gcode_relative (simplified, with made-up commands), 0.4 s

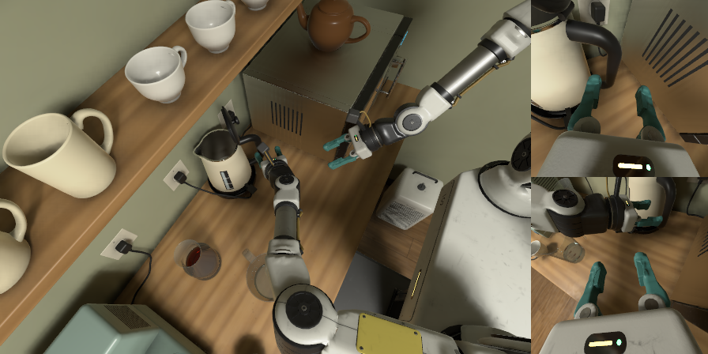R 423 -123 266, 65 50 -57, 61 -79 0, 41. L 607 -95 174, 67 -59 -44, -66 -75 0, 49. Camera 354 248 837, 29 -36 -89, -86 -51 -7

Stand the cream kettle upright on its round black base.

T2 G91 G1 X-33.7 Y11.2 Z33.8
